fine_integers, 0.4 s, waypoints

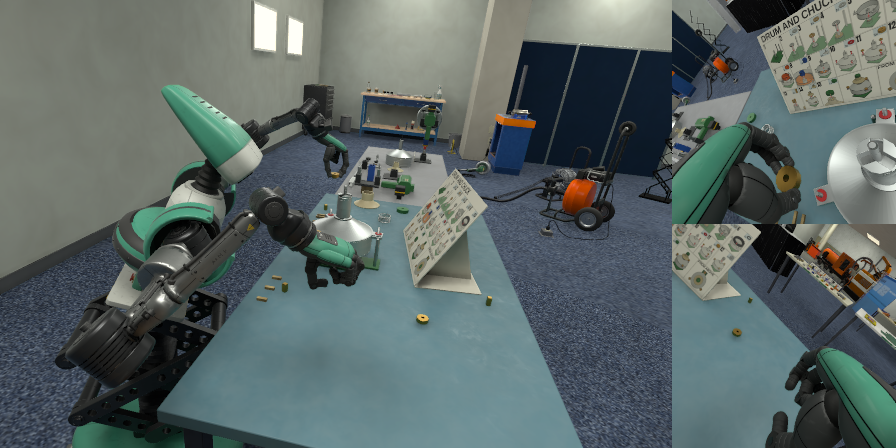R 397 -427 206, 16 9 -98, 99 -1 16, 15, tips 17 26 106, 17 68 107, 7 43 74, -10 40 66, -21 39 59. L 527 180 266, -1 0 -100, -96 -29 1, 22, tips 16 -29 124, 24 -66 125, 6 -66 125, -10 -42 56, -22 -42 51. Base. Camera 218 -1064 598, 24 90 -37, 97 -22 8
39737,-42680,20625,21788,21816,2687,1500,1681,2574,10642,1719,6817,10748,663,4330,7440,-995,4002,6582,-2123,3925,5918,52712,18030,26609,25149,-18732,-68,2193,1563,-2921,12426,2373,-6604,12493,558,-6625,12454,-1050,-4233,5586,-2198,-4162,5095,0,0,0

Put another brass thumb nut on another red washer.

39709,-42645,20678,21786,21813,2688,1517,1675,2527,10663,1720,6836,10760,664,4332,7450,-1007,4028,6546,-2091,3923,5911,52866,19134,19105,26388,-17016,-143,703,1654,-4296,12022,2278,-5952,12312,551,-5968,12198,-1072,-4257,5554,-2076,-3981,5253,5,-4,2
